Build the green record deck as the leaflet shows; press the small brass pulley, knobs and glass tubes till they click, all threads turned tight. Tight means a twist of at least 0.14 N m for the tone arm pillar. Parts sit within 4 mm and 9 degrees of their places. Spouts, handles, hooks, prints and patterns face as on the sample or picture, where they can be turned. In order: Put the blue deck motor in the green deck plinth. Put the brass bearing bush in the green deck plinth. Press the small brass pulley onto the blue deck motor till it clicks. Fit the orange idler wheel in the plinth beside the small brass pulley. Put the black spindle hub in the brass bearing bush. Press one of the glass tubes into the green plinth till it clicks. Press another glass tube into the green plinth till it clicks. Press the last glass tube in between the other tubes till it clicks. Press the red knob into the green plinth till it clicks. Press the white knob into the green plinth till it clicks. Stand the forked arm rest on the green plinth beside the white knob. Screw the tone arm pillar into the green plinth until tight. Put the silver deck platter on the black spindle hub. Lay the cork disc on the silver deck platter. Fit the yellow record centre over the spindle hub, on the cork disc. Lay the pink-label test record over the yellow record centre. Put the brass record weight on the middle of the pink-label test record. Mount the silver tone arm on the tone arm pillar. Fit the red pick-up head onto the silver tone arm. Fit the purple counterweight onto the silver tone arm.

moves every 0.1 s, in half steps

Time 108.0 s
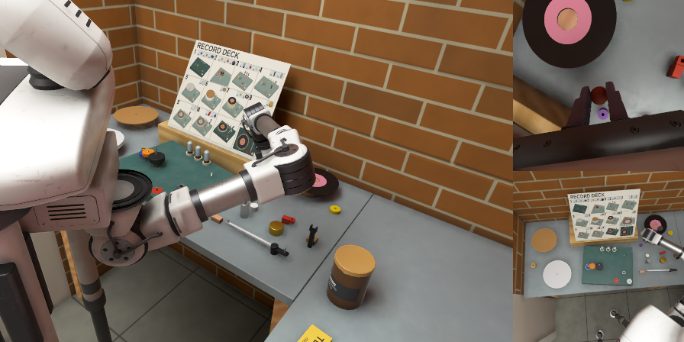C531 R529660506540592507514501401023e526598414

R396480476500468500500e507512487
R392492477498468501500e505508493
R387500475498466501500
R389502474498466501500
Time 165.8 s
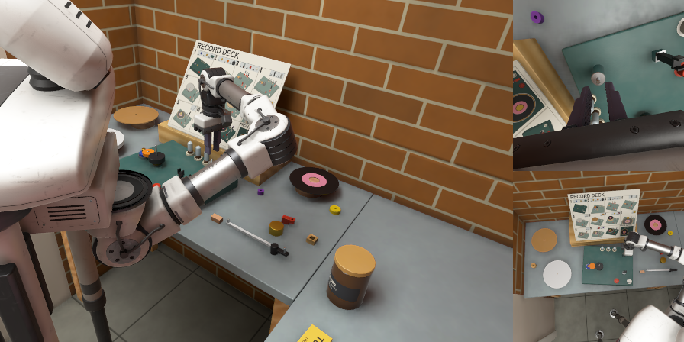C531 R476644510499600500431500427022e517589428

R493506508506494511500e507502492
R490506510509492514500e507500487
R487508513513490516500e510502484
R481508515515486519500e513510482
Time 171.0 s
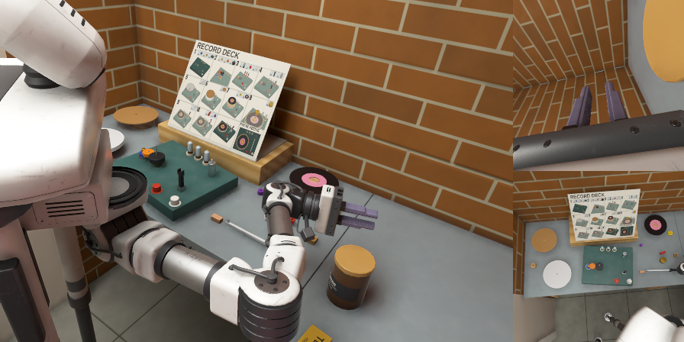C531 R579630421597500476500600500022e515616344

B483503542
B481504549
B479504556
R500500500 B477505562
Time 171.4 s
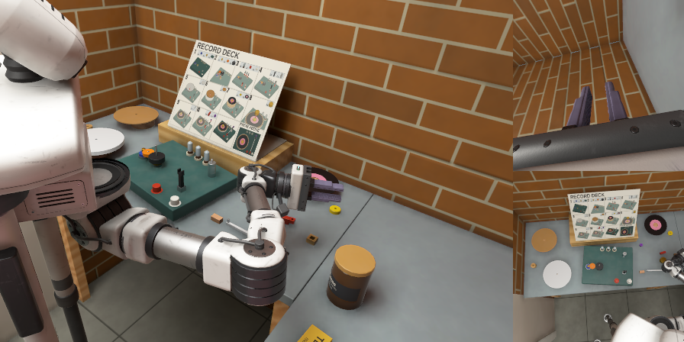C531 R562630447599500490500600500022e511616361

B474505568
B472505572
B470505576
B469505580
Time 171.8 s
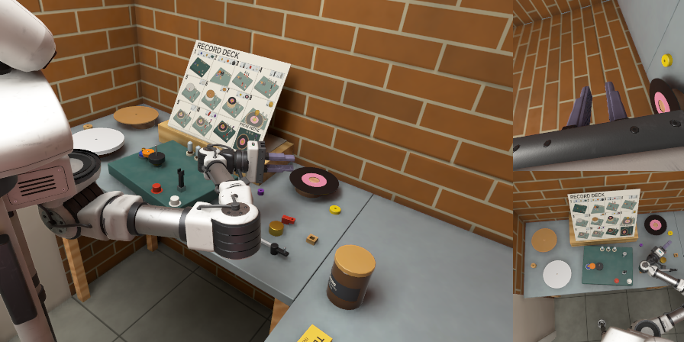C531 R533630481599500510500600500022e501616385

B468506583
B468506585
B467506586
B467505587
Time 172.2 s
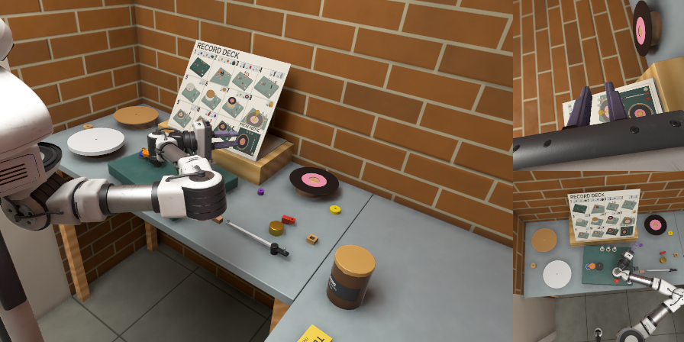C531 R490630512594500534500600500022e482616411

B467505587
B467505586
B468506584
B469506581
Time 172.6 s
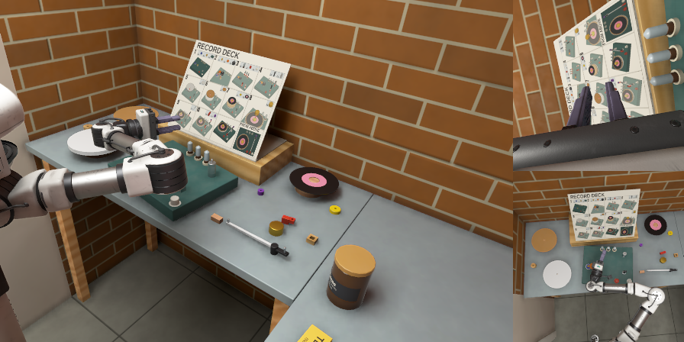C531 R441630532583500556500600500022e458616433

B470505578
B471505575
B473505570
B475505565
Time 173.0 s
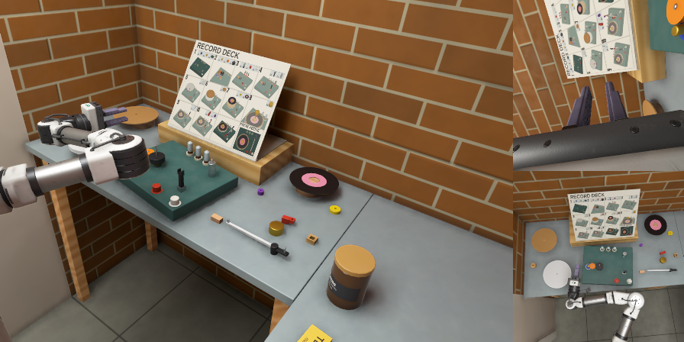C531 R396630539570500572500600500022e432616446

B478504559
B480504553
B482504546
B485503539
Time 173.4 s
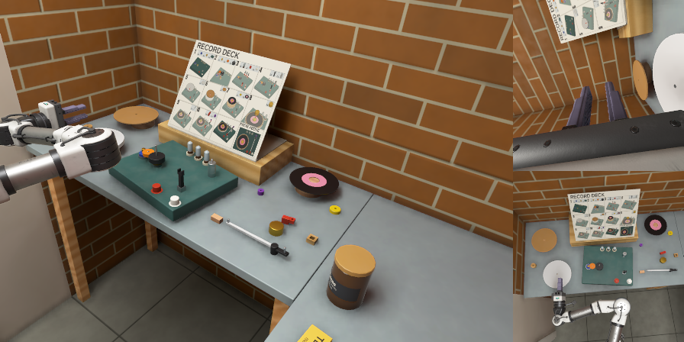C531 R365630539559500581500600500022e413616452

B488503532
B491502524
B494502516
B497500508
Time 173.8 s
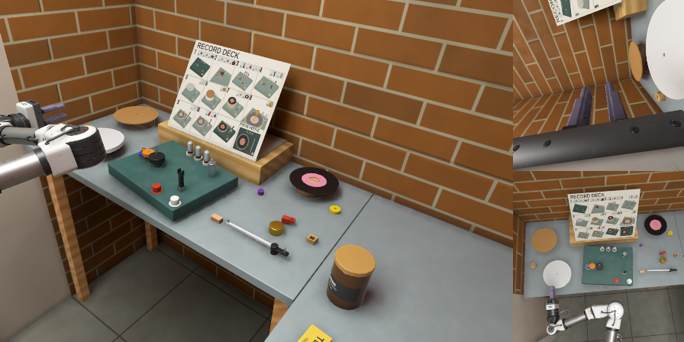C531 R351630537553500585500600500022e403616453

hold
hold
hold
hold
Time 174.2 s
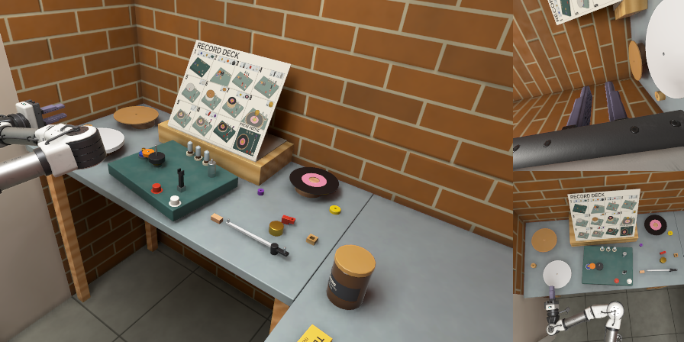C531 R351630537553500585500600500022e403616453

hold
hold
R499520498
R499540496
R498566494
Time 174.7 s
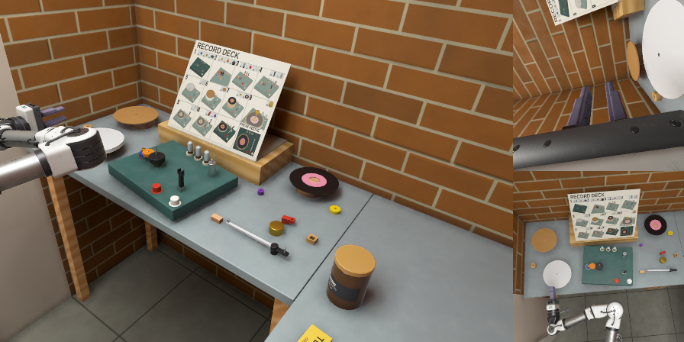C531 R351633537553500585500600500022e403618454

R498584494e496536511
R497594493
R497596493
R498596491
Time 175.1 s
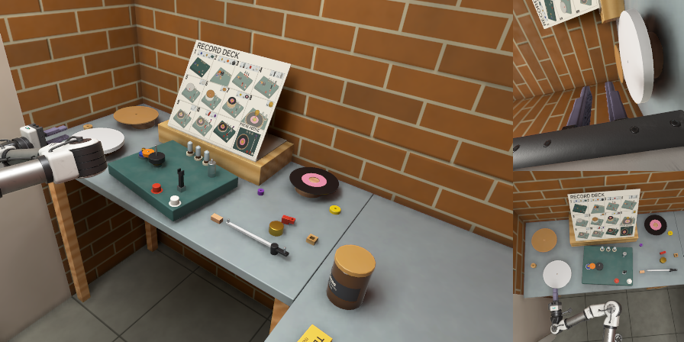C531 R350651535553500585500600500022e401627456

R497590493e492546509
R498572494e489536509
R499552496e492524506
R500528497
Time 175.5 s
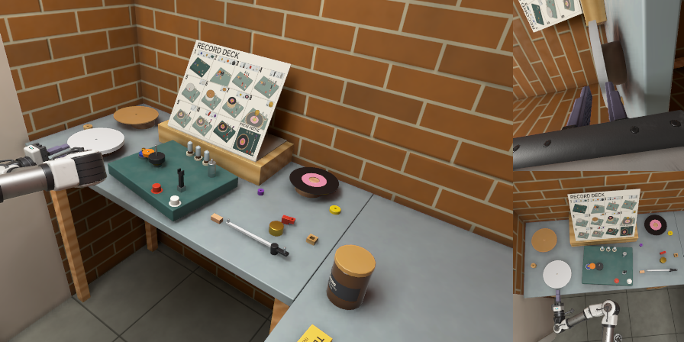C531 R350667534553500585500600500022e399635458

hold
hold
hold
R509498514
R516498526
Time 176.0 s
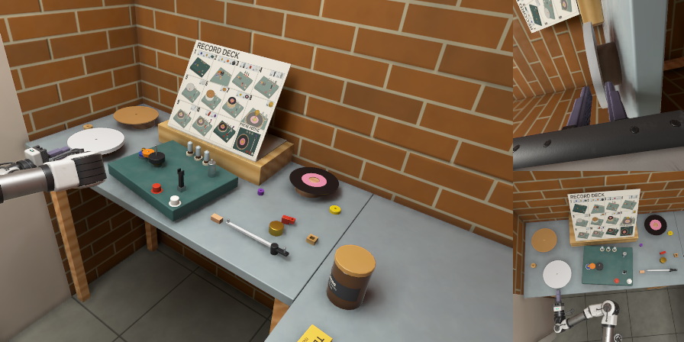C531 R351668535553500585500600500022e399635458

R518498529
R516500526
R513500523
R514500520498500501500
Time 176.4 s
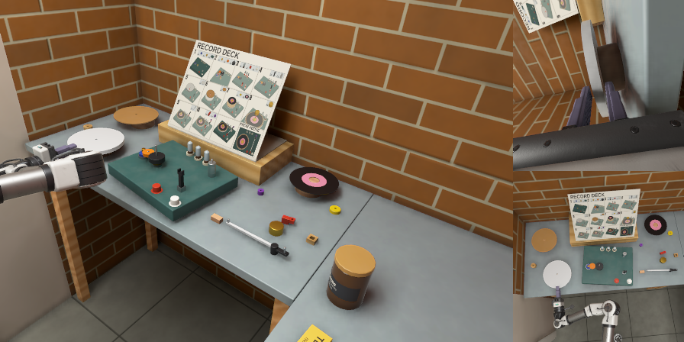C531 R354668540554500584500600500022e400635457

R507500512
R504500505
hold
R500500500500500500478
hold
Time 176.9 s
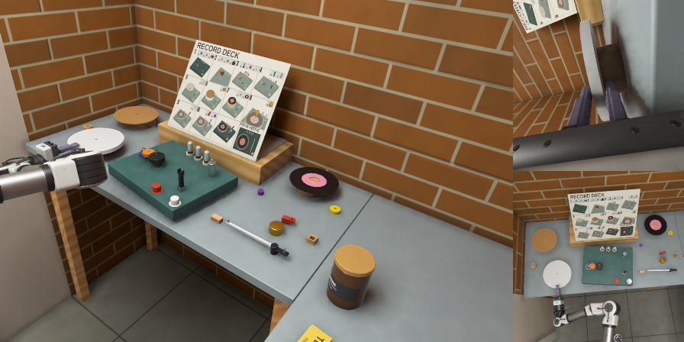C531 R355668542553501584499600500022e400634457

hold
hold
hold
hold
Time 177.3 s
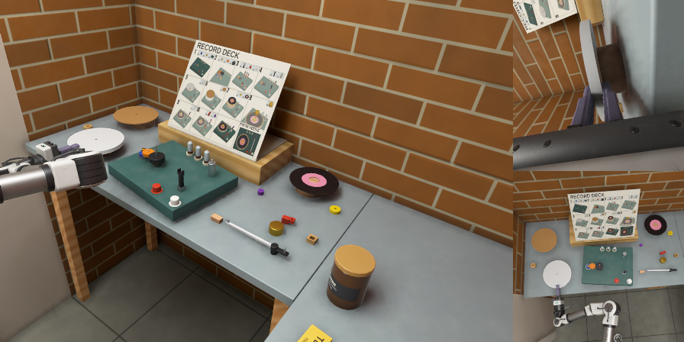C531 R355668542554501584499600500014e400635457

R500474500
R500446500e506468495
R506408498e512448490
R515390493506502498500
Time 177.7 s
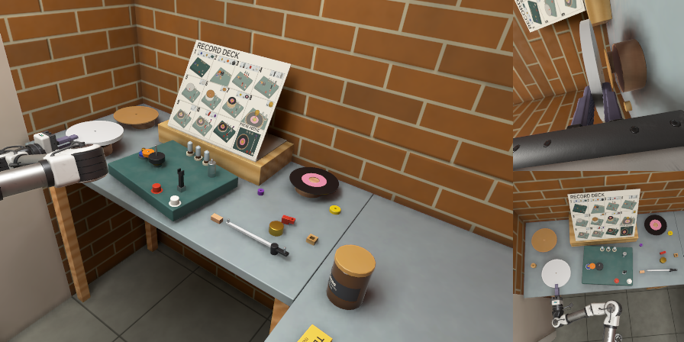C531 R356656542553503584498600497014e402629455

R539394481506510498500
R564410471505518496500e525452461
R588442457505524496500e531464452
R602468451505526496500e536478443
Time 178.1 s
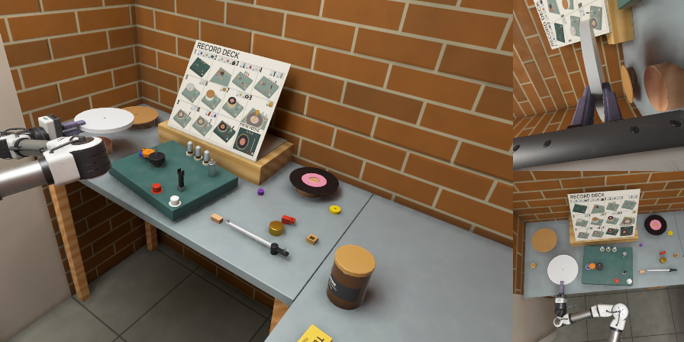C531 R369641535564503577498600498014e408620447

R609486448505528496500e539490437
R611496446503528497500e535496435
R610496445503528497500e531496436
R610496445503528497500e528496436
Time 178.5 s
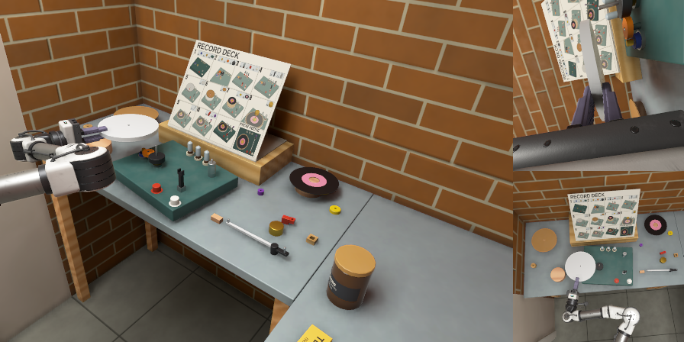C531 R392640524578502563498600499014e415619434

R608496446503528497500e523494440
R602500448503528497500e522496441
R581508457502522496500e513502459
R554514472502514496500e509506472
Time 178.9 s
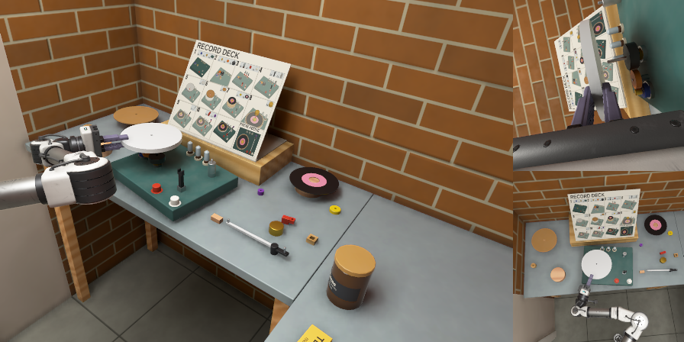C531 R411642514587503548498600499014e419619422

R526508487
R508502494502502496500
R499496498
R497496500503500495500
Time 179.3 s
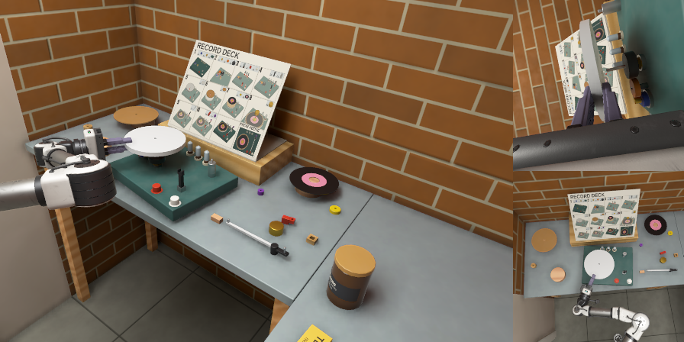C531 R412643513588502547498600499014e420619420

hold
R500496500503500495500
hold
hold
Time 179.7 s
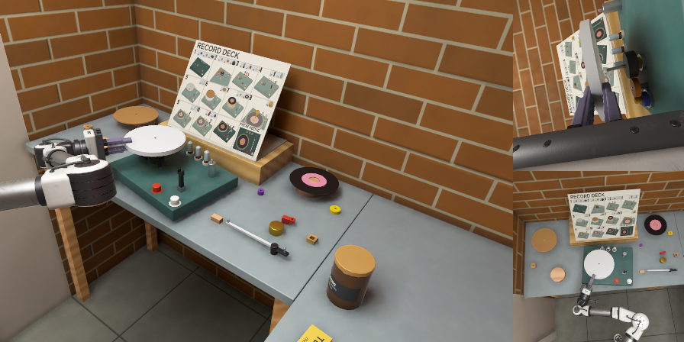C531 R412643513588501547499600500014e420619420

hold
hold
hold
R500494500
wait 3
R502498499
R500504497
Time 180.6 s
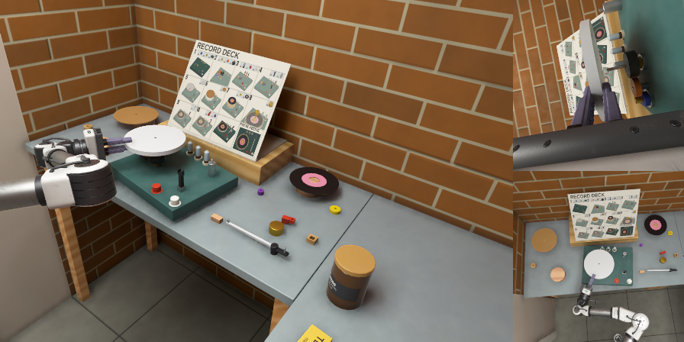C531 R413643513588501547499600500014e420619420

R500508497502500496500
R500510497
R502508499
R500508500
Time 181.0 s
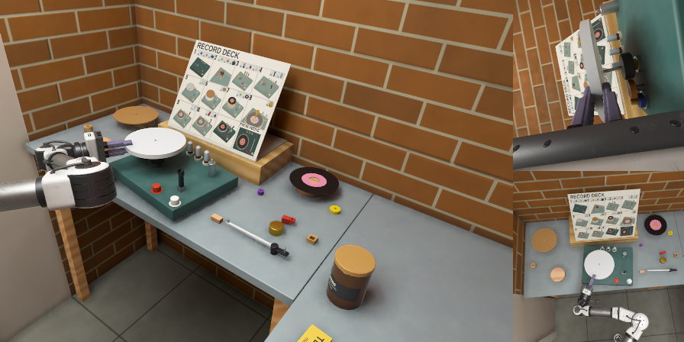C531 R413645513588501547499600500014e420620420

R500508500
R500508500
R500508500
R499508498
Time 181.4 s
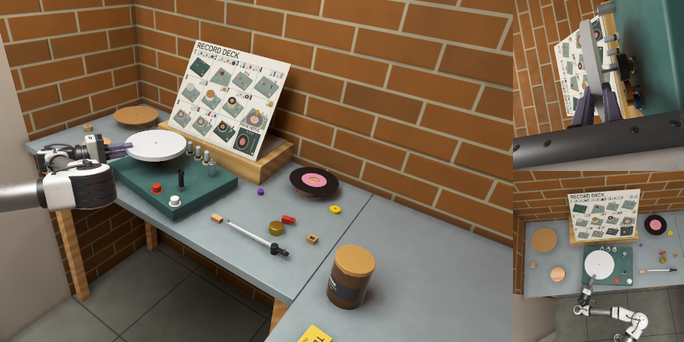C531 R413648513588501547499600500014e420622421

R499508498
R500508500
R500508500
R500508500
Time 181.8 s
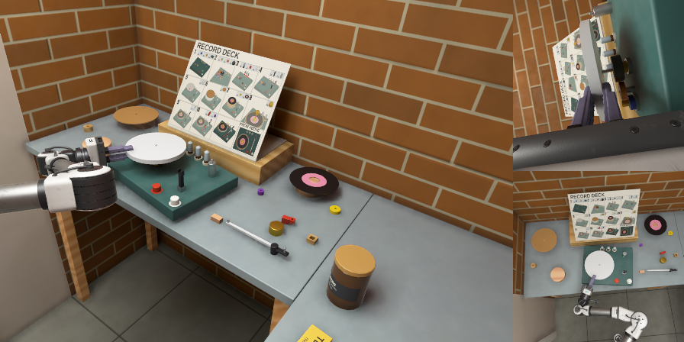C531 R413650513588501547499600500014e420623421

R499508498
R500508500
R500508500
R500508500
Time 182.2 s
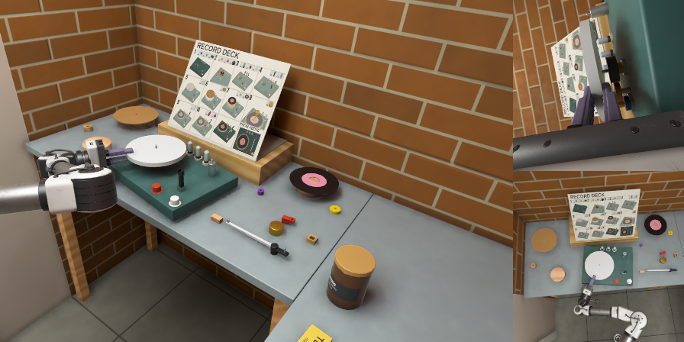C531 R413652513588501547499600500014e420625422

R499508498
R500508500
R500508500
R500506500
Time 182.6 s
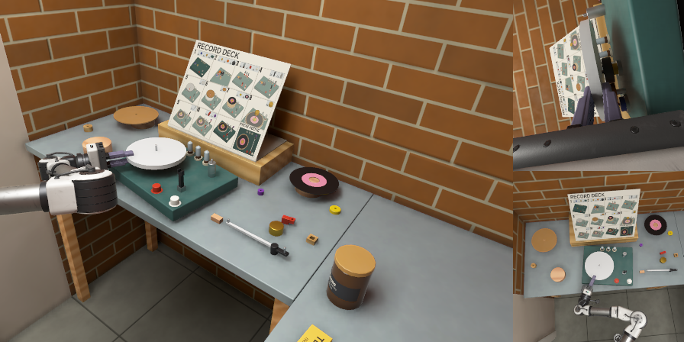C531 R413655513588501547499600500014e420626422

R500504500
Re498490501
hold
hold
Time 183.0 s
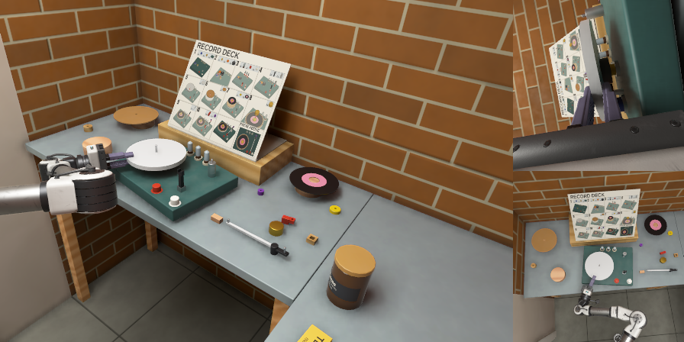C531 R413656513588501547499600500014e419626422

R500498500500500500510
R500498500500500500506
hold
hold
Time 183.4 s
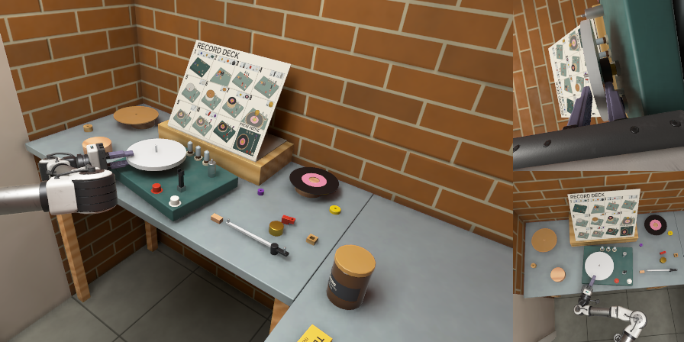C531 R413655513588501547499600500024e419626422

hold
hold
hold
hold
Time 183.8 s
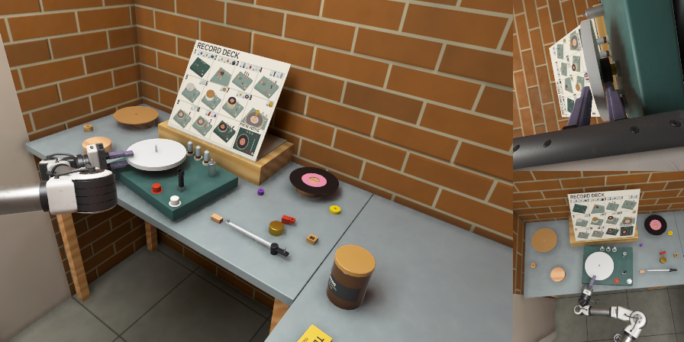C531 R413655513588500547499600500020e419626422

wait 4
R500502500
hold
hold
hold
R488500494
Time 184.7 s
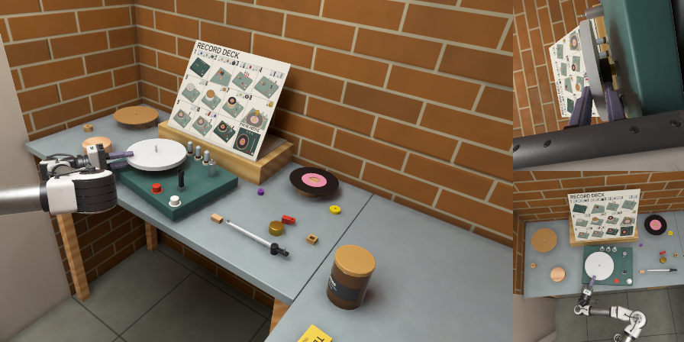C531 R413656513588501547499600500020e419626422

R477500488
R469500484
R471500483
R470500485e502558490
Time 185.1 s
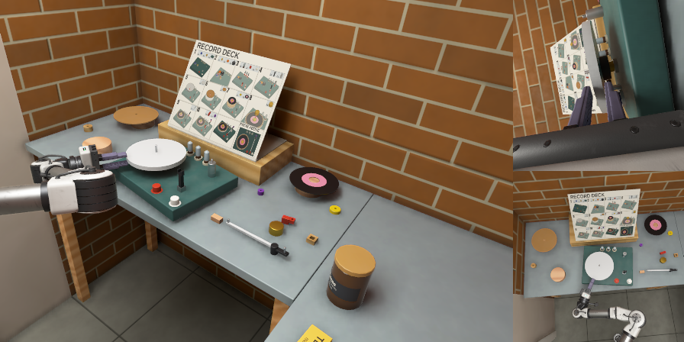C531 R408656510588501547499600500020e419627424

R471500490500498500500e497616474
R475502507497492503500e496602475
R475500533494484502500e497544493
R468498559491474505500e496500511
